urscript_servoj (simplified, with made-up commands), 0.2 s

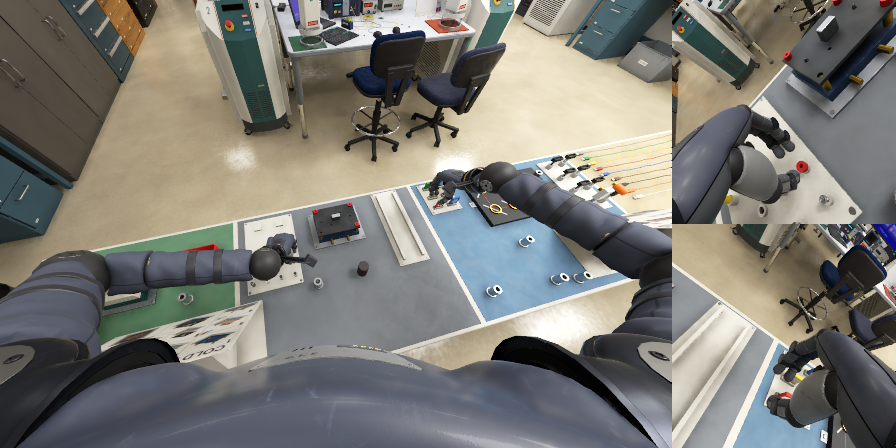R joints 46 61 -64 92 56 -42 21, 576 -337 152, 0 0 -100, 97 24 0, 25, tips 15 27 125, 24 67 126, 6 66 125, -10 40 66, -22 39 60. L joints 44 45 -95 115 3 -70 92, 412 144 57, 0 0 -100, -100 1 0, 21, tips 15 -29 124, 24 -65 125, 6 -65 126, -10 -41 65, -21 -39 60. Torso joints 888. Base. Head 0 59. Camera 119 -1 734, 52 0 -85, -1 -100 0
right: servoj([0.8061, 1.0592, -1.1196, 1.5996, 0.9798, -0.7304, 0.3713])
right: rq_move(190)
right: set_thumb([0.015, 0.027, 0.125])
right: set_index([0.024, 0.067, 0.126])
right: set_middle([0.006, 0.066, 0.125])
right: set_ring([-0.010, 0.040, 0.066])
right: set_little([-0.022, 0.039, 0.060])
left: servoj([0.7685, 0.7850, -1.6628, 2.0113, 0.0576, -1.2181, 1.6072])
left: rq_move(199)
left: set_thumb([0.015, -0.029, 0.124])
left: set_index([0.024, -0.065, 0.125])
left: set_middle([0.006, -0.065, 0.126])
left: set_ring([-0.010, -0.041, 0.065])
left: set_little([-0.021, -0.039, 0.060])
set_torso([0.888])
set_base([0.000, 0.000, 0.0000])
set_head([-0.0057, 1.0232])

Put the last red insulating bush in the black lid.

right: rq_move(188)
right: set_ring([-0.010, 0.040, 0.065])
right: set_little([-0.021, 0.039, 0.060])
left: servoj([0.7642, 0.7828, -1.6637, 2.0040, 0.0528, -1.2125, 1.6088])
left: rq_move(198)
set_base([0.000, 0.000, -0.0002])
